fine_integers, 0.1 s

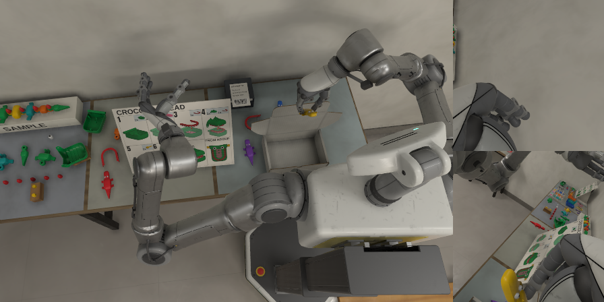R 359 99 370, -11 -3 -99, -18 98 -1, 11, tips 15 32 134, 17 69 135, 7 49 68, -11 47 60. L 359 514 527, 96 -27 10, -28 -93 25, 104, tips 9 10 133, 25 -112 135, 6 -113 135, -11 -113 131. Base. Camera -136 339 1209, 39 1 -92, -1 -100 -2
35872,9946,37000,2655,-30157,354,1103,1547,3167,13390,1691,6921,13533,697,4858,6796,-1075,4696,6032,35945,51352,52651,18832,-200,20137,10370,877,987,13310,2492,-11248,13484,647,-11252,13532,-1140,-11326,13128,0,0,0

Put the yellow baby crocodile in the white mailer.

33871,11444,32518,3343,-30225,74,0,1625,4247,13123,1842,5806,13241,694,4861,6791,-1074,4703,6034,35956,51358,52656,18826,-227,20148,10370,877,987,13310,2493,-11249,13484,647,-11251,13532,-1140,-11326,13128,1,0,0
